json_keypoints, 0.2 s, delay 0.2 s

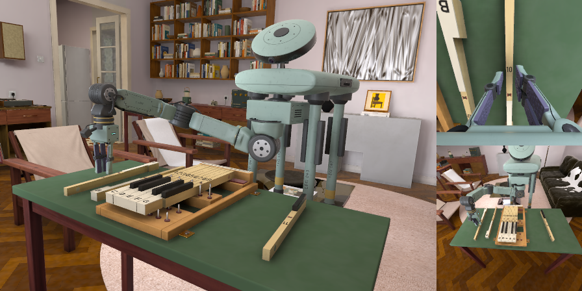R 736 -295 948, 0 0 -100, 22 -98 0, 24. Base. Camera 1246 670 1229, -73 -66 -18, -67 74 4
{"arm": {"points": [736.0, -294.6, 1068.0, 730.9, -273.1, 947.9, 740.5, -316.4, 948.0]}, "base": [0.0, 0.0, 0.000]}

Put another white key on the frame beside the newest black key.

{"arm": {"points": [735.6, -294.4, 1048.2, 730.5, -272.9, 928.2, 740.1, -316.1, 928.2]}}
